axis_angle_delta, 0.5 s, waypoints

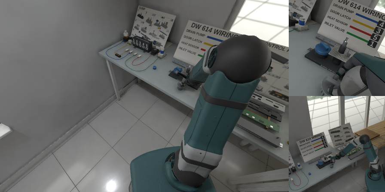R 544 -197 55, 26 22 -94, 64 -77 0, 6, tips 15 32 124, 16 63 125, 6 43 75. Base. Camera 14 159 657, 61 -11 -78, -18 -98 0

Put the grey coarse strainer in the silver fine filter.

position: 0.0 -0.1 0.0; rotation: -0.78 0.06 -0.63 0.2; gripper: 0.1; thumb: -0.1 0.7 0.0; index: 0.0 -0.4 0.0; middle: 0.0 0.0 0.0
base: 0.0 0.0 0.0
